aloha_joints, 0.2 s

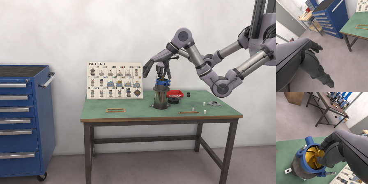R joints 42 23 68 52 -96 -61, 610 -365 261, 0 0 -100, 49 87 0, 20, tips 15 31 124, 22 66 125, 5 65 124, -11 40 63, -27 38 57. L joints 39 3 105 3 -107 1, 590 285 412, 0 0 -100, -100 0 0, 96, tips 15 12 123, 26 -105 124, 5 -106 125, -16 -106 122, -40 -102 103. Torso joints 518. Base. Camera 492 1326 653, 17 -94 -30, -98 -19 4
[0.684, 0.050, 1.838, 0.053, -1.876, 0.014, 1.00, 0.015, 0.012, 0.123, 0.026, -0.105, 0.124, 0.005, -0.106, 0.125, -0.016, -0.106, 0.122, -0.040, -0.102, 0.103, 0.731, 0.394, 1.188, 0.910, -1.668, -1.067, 0.21, 0.015, 0.031, 0.124, 0.022, 0.066, 0.125, 0.005, 0.065, 0.124, -0.011, 0.040, 0.063, -0.027, 0.038, 0.057, 0.518, 0.000, 0.000, 0.000]

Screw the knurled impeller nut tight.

[0.685, 0.050, 1.836, 0.052, -1.875, 0.014, 1.00, 0.015, 0.012, 0.123, 0.026, -0.105, 0.124, 0.005, -0.106, 0.125, -0.016, -0.106, 0.122, -0.040, -0.102, 0.103, 0.564, 0.376, 1.455, 0.709, -1.487, -0.549, 0.05, 0.016, 0.039, 0.121, 0.022, 0.060, 0.124, 0.005, 0.062, 0.123, -0.011, 0.040, 0.061, -0.027, 0.038, 0.055, 0.518, 0.000, 0.000, 0.000]
